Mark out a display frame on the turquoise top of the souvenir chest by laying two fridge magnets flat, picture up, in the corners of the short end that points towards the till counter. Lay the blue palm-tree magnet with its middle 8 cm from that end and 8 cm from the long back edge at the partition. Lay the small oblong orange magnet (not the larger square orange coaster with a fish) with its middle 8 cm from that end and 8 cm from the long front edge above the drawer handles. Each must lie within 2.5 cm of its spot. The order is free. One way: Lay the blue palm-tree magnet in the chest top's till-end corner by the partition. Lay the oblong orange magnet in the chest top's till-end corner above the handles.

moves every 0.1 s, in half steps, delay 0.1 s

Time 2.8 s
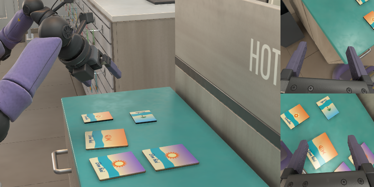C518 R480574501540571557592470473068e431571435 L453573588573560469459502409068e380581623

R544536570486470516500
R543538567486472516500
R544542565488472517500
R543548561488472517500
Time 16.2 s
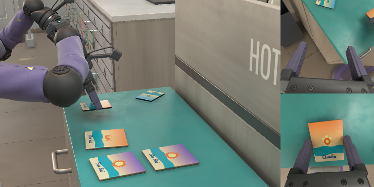C518 R470600530531595509527500404054e459567472 L453574588573560468459502409068e380581623

R495498515500496500500
R491496535500490500500
R484496556500480500500
R479498575501472498500
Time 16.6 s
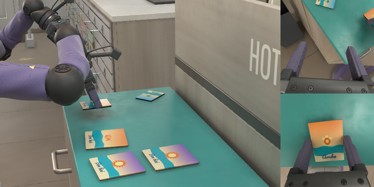C518 R469600534531595509530500405054e459567475 L453574588573560468459502409068e380581623

R477502583503468499500
R479506577502468501500
R483516558502474501500
R489524539503482499500
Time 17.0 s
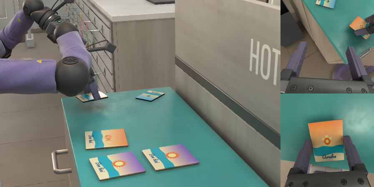C518 R465600551528595516551499414054e460567489 L453574588573560469459502409068e380581623

R494526519
R496522505500496500500
R498514499
R498506499500500500514
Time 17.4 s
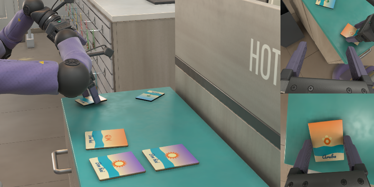C518 R464606557527595519558500419054e460570493 L453574588573560468459502409068e380581623

hold
R497500497
hold
hold
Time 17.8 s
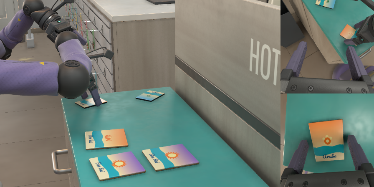C518 R464607557527595519558500419068e460571493 L453574588573560468459502409068e380581623

hold
R499492497
R499484497
R499468497
